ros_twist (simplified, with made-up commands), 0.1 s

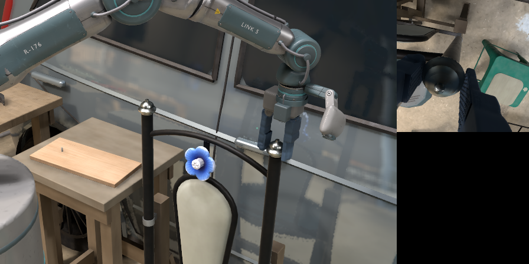R 336 -642 994, 0 1 -100, -49 -87 -1, 46. Base. Camera -802 -616 1623, 88 14 -46, 17 -99 3

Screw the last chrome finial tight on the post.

twist: {linear: {x: -0.023, y: 0.016, z: -0.001}, angular: {x: -0.03, y: 0.03, z: -1.14}}
gripper: {position: 0.036}
cmd_vel: {linear: {x: 0.000, y: 0.000}, angular: {z: 0.00}}
